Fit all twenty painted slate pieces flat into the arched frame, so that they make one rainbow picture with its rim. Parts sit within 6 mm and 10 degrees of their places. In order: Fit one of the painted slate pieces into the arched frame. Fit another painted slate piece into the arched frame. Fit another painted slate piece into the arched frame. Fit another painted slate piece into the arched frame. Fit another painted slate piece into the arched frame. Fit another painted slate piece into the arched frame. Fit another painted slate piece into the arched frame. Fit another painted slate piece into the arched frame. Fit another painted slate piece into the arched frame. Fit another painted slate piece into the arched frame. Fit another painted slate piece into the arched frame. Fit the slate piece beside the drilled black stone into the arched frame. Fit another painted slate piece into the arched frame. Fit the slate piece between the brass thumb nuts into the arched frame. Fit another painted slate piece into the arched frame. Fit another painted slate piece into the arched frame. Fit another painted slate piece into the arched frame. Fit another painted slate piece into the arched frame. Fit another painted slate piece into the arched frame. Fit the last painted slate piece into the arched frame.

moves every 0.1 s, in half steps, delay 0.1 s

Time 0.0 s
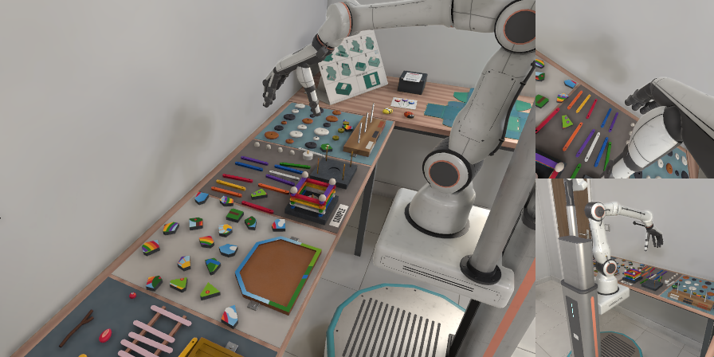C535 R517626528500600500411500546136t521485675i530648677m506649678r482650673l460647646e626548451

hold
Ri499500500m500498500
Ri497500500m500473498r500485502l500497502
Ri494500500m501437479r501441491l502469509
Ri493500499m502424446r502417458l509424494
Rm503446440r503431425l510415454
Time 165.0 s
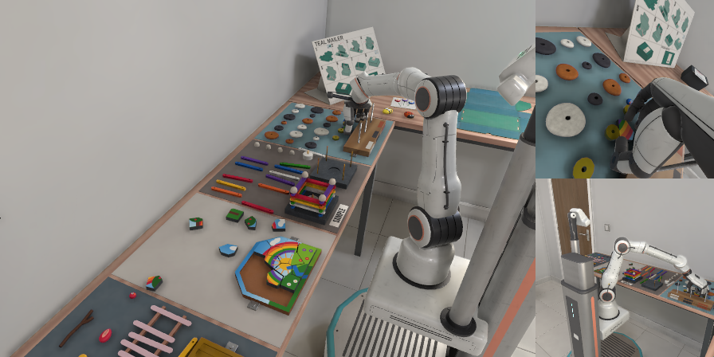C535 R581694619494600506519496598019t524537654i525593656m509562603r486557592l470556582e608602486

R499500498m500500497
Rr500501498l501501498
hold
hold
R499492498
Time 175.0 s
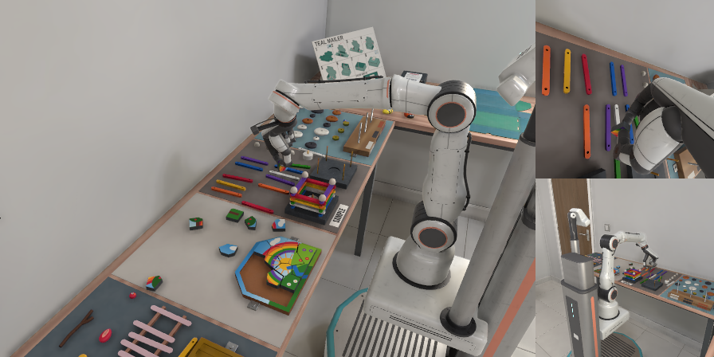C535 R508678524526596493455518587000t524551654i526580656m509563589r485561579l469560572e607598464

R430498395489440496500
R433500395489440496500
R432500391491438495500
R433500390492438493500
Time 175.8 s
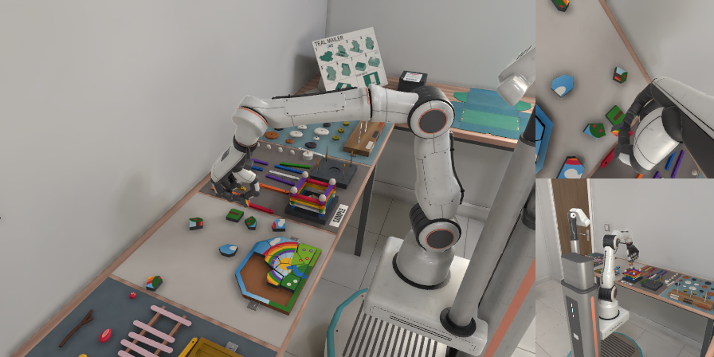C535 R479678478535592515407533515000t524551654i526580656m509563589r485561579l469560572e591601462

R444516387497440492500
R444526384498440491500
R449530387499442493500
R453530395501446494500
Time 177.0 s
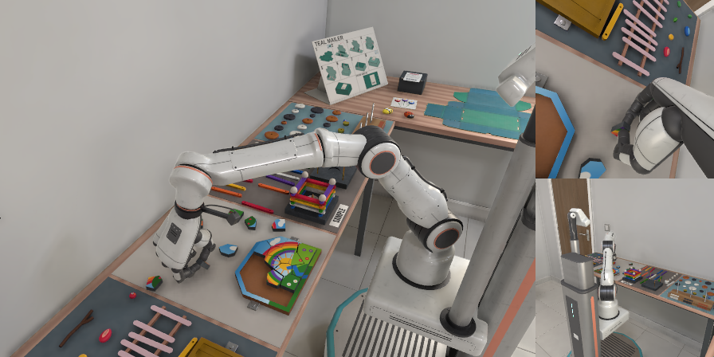C535 R454689429519587546435546439000t524551654i526580656m509563589r485561579l469560572e560618447

R503498500498500501500
hold
R504500502
R504506502
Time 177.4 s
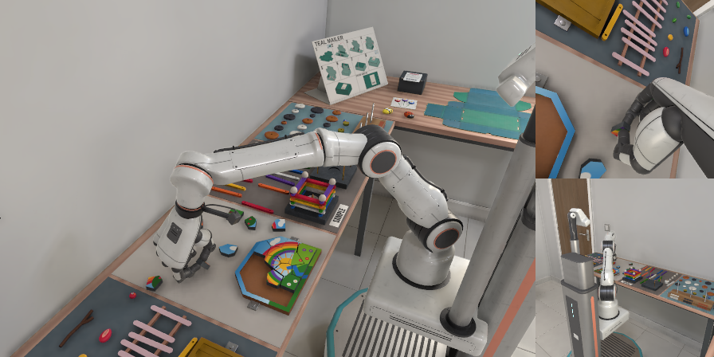C535 R454689429519587545435545439000t524551654i526580656m509563589r485561579l469560572e561618448

R503510500
R503508500
Rt501504498i501497498
R503500500498500501500t500499500i500499500
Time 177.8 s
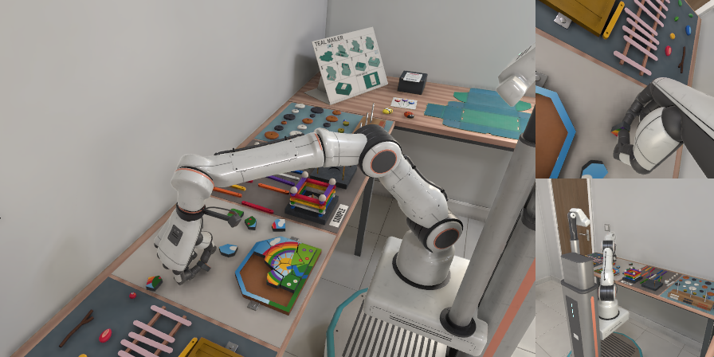C535 R454691429519587545435545439000t524551654i526580656m509563589r485561579l469560572e561618448

R503498500492502503500i500501500
R501498502482504506500t500498500i500502500
R501500502475504510500t500498500i500502500
R500502500470504511500t500497500i500503500
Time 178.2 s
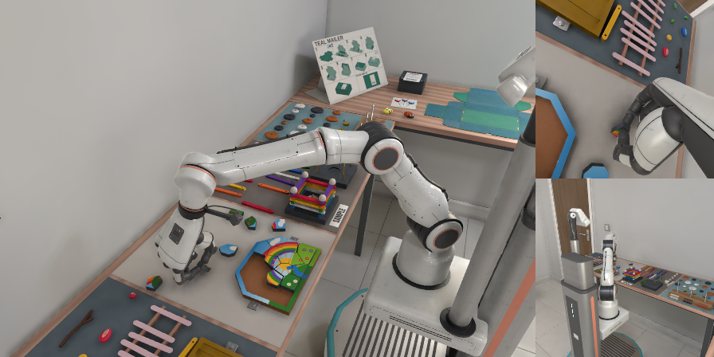C535 R454692429518590539433540437002t524549654i526582657m509563589r485561579l469560572e563616449

R500502500469506512500t500492500i499509500m500499506r500498505l501498504
R500502500469506512500t499487500i498514499m500498510l500498504
R503502500469506512500t499488502i498514500m500498511r500497509l501497508
R501500502469508512500t499492502m499500508r500499506l500499505
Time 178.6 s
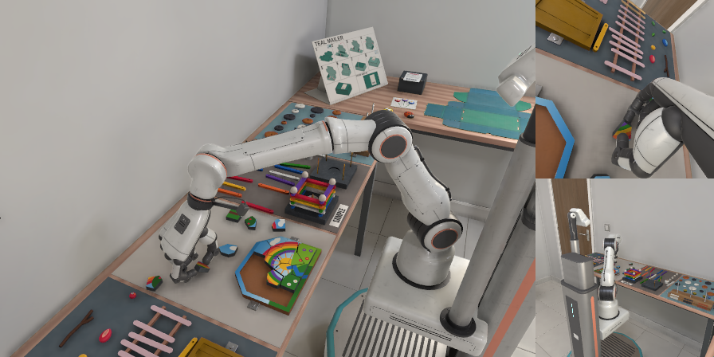C535 R454693427511598518429520433014t524541654i525591656m509562595r485559583l469558575e568611455

R501498502470508511500t500497500m499501506r500500505l500500504
R501496502475506510500r500500503l501500502
R501494502482504506500m500500502r500500503l501500502
R503490500r500500503l501500502
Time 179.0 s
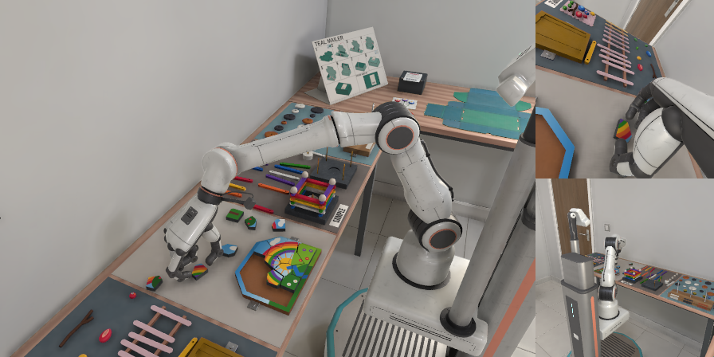C535 R453693426503600497424500434026t523533655i524600657m508562604r486558590l469557581e574608459

R503490500497500502500r500499502l501500502
Rr500499502
Rl501499501
hold
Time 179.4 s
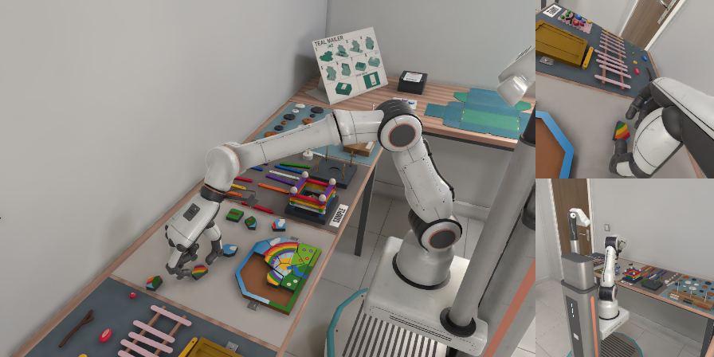C535 R453692426502600493424496435026t524533655i524600657m509562605r486557593l470556584e575608459

hold
hold
hold
R501496502
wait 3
R503502500500502500500
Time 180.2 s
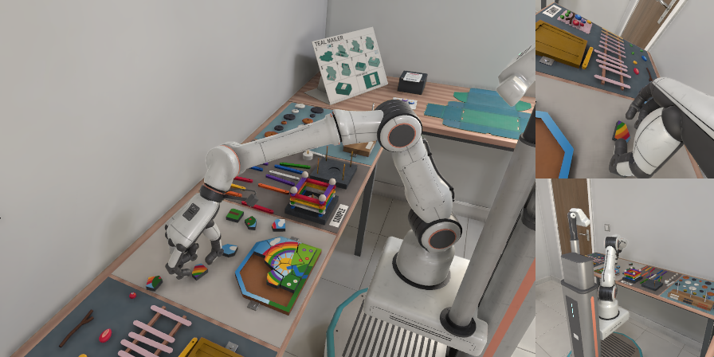C535 R453692426502600493424497435026t524533655i524600657m509562605r486557594l470556584e574608459

R503506500500504500500
R503506500
R503506500t500504500i500497500
Rt501507500i501495500
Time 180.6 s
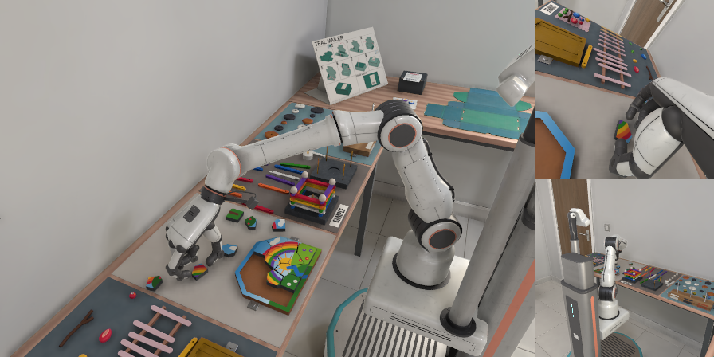C535 R453694426502600493423497436026t524533655i524600657m509562605r486557594l470556584e575608459

R503502500i501495500
Ri500495500
Ri500495500
Rt499498500i500498500
Rt500501499i501496498m500500499r500500499l500500499
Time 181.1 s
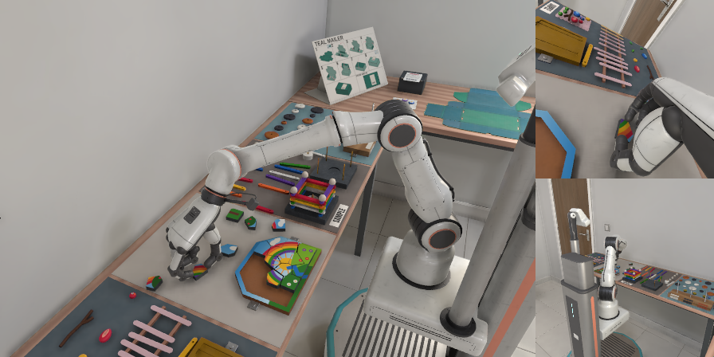C535 R453694426502600493423497436017t525539655i524594657m509562605r486557594l470556584e575608459

Rt500506497i501493496m500500496r500500496l500500497
Rt501511496i502489495m500500495l501501496
R501496502i502489496m500500495r500500496l501501496
R501488502m500500496r500500496l501501496
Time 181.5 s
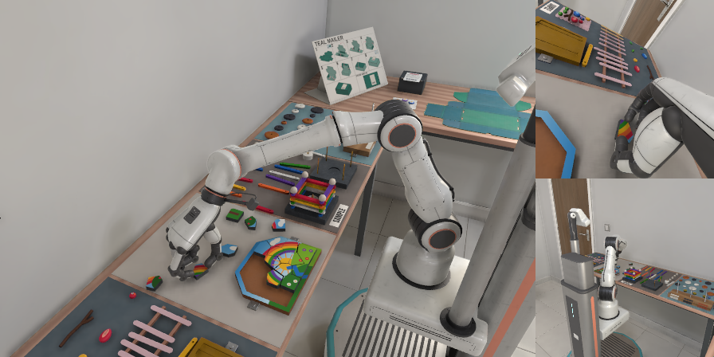C535 R453694426502600493423497436017t524538655i524592656m509562601r486557591l470556581e575608459

R503480500m500500496r500501496
R508472501500496500500m500500496r500501496l500501497
R513468500500488500500m500500496r500501496l500501497
R524468501498478501500m500500496r500501496l500501497
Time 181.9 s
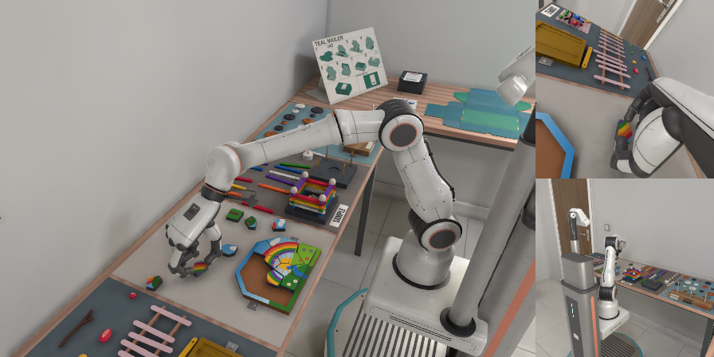C535 R454691426502600493424497435017t524538655i525592657m509562596r486557586l470557577e575607459

R535472503498466501500m500500496r500501496l500501497
R548480503498452501500
R560488501497442500500m500502498r499502498l500501498
R568496502498434497500
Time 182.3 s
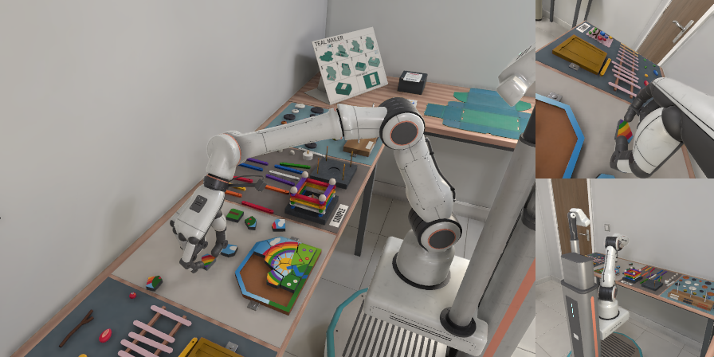C535 R461686426502600493443495418017t524538655i525592657m509562591r486558581l469559573e576607461

R571498503498430497500
R572498504498428497500m500501499r500502499
R571498503498428497500
R570498501498430494500
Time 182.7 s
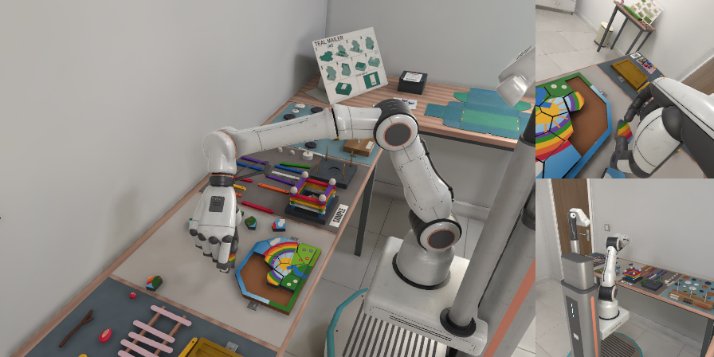C535 R476685427504600494490494401018t524538655i525592657m509564590r486560580l469559572e573609462

R567500501499434493500
R560500501499442493500
R551504500499452493500
R534510501501466494500
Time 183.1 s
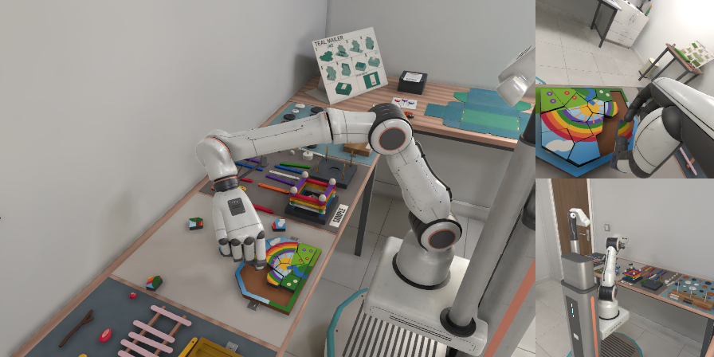C535 R490685427507600496538493408018t524538655i525592657m509564589r486561580l469559572e570610460

R523512500501478494500
R513508500
R506504501500498497500
R503500500
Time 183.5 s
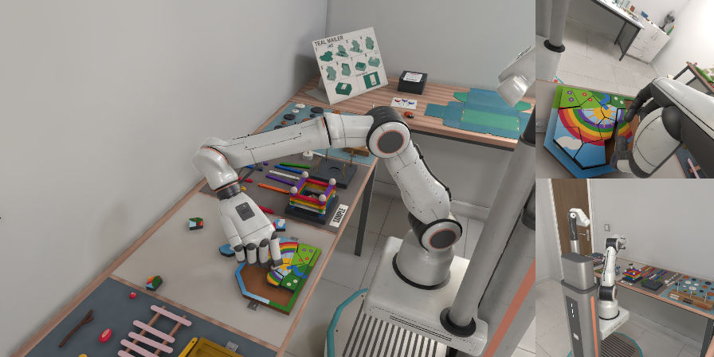C535 R495687427510599497554492416018t524538655i525592657m509564589r486561580l469559572e568611458

hold
R503500500
R503506500500500497500
R501512502
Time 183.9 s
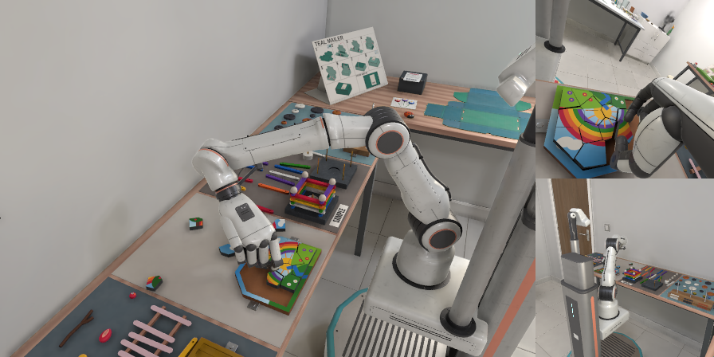C535 R495688427511599498554492416018t524538655i525592657m509564589r486561580l469559572e568612458

R501516502
R503512500
R507508499
R509504498t501509497i501492497
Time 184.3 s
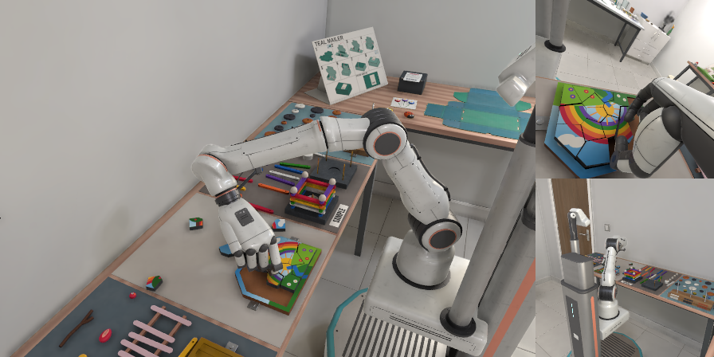C535 R495691427512599498553491416018t524538655i525592657m509564589r486561580l469559572e567612458

R509502498t500503499i500497499
Rt500499500i500501500
Rt500498500
Rt500497500i500503500
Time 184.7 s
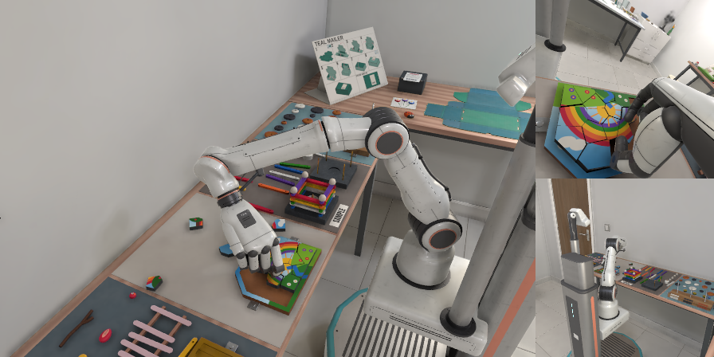C535 R496692427512599498554492416019t524538655i525592657m509564589r486561580l469559572e568612458

Ri499505500m500499504r500499502l500499502
Rm500499508r500500505l501496504
Rm500499508r500499507l500499506
Rm500500509r500499504l501499504
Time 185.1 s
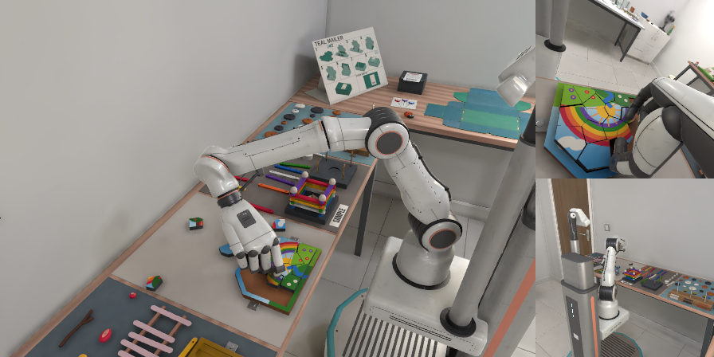C535 R496692427512599498554492416023t524535655i524597657m509563595r486561583l469557575e568612458

Rt500501500m500499507r500496506l500501505
R503490500m500499506r500497505
R501480502t500499500i500502500m500499504r500498505l500500502
R503472508500504500500r500500503l501500502
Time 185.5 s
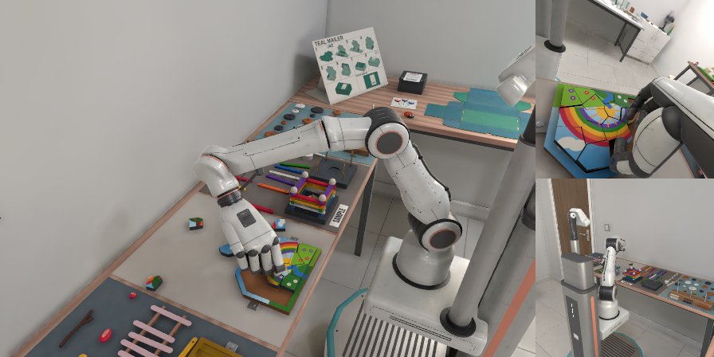C535 R496691427512599498554491416022t524536655i524598657m509562604r486557590l469557581e568612458

R506472521501508502500r500500503
R513478548501518502500l501500502
R519484576501528502500l500499501
R524492598502536503500l500499501
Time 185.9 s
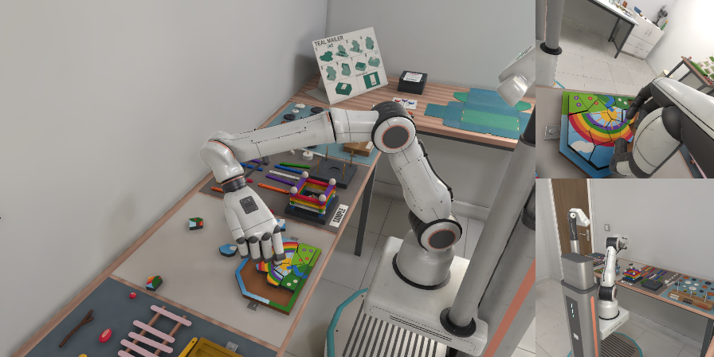C535 R498686434511599497545493411025t524534655i524600657m509562605r486557594l469557583e572609460

R526496610504542502500
R525502613504544502500l501499501
R525510605504540502500
R523516587506532501500
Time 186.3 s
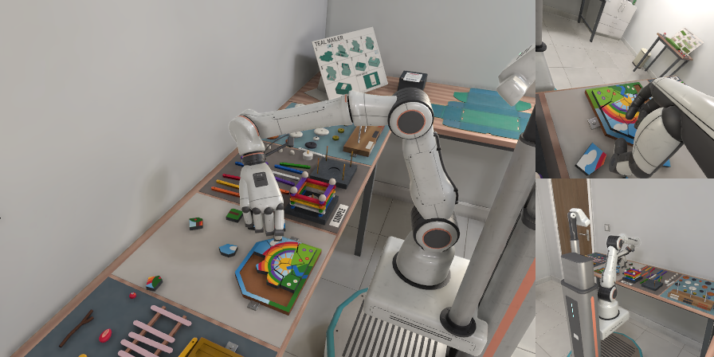C535 R503686457508600496515495401025t524534655i524600657m509562605r486557594l470556584e584604467

R518520568506524501500
R509518541504514499500
R505514522503508500500
R503508508
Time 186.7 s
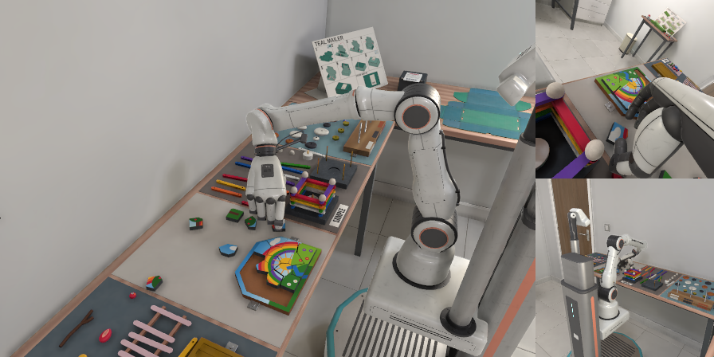C535 R506690470508600496498496400025t524534655i524600657m509562605r486557594l470555584e590602470

hold
hold
hold
R502508499
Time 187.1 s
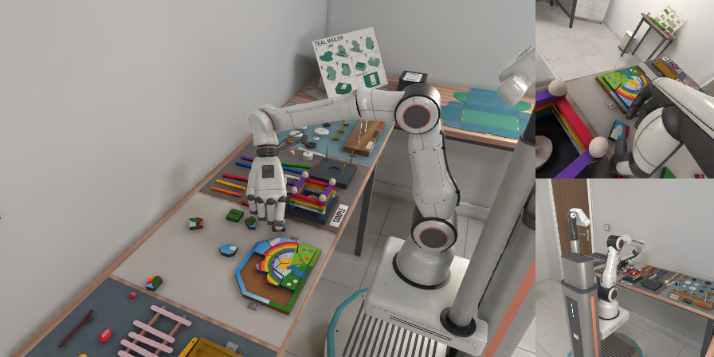C535 R506691471507600497498497400025t524534655i524600657m509562605r486557594l470555584e590602470

R502516499
R502516499
R501508502t500504500i500497500
R501504502t500506500i500495500
